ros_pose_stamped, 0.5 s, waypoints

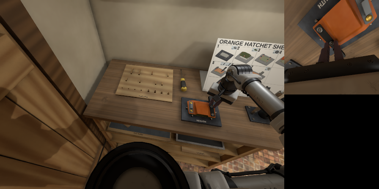R 578 -408 56, 1 0 -100, 65 76 0, 13. Base. Camera 244 -6 621, 61 -5 -79, -9 -100 0
pose: {position: {x: 0.5785, y: -0.4083, z: 0.0557}, orientation: {x: 0.349, y: 0.937, z: 0.000, w: 0.006}}
gripper: {position: 0.0135}
base: {forward: 0.0000, left: 0.0000, turn_left: 0.000}

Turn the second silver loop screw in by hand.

pose: {position: {x: 0.5785, y: -0.4085, z: 0.0488}, orientation: {x: 0.166, y: 0.986, z: -0.001, w: 0.006}}
gripper: {position: 0.0019}
base: {forward: -0.0001, left: -0.0001, turn_left: 0.000}
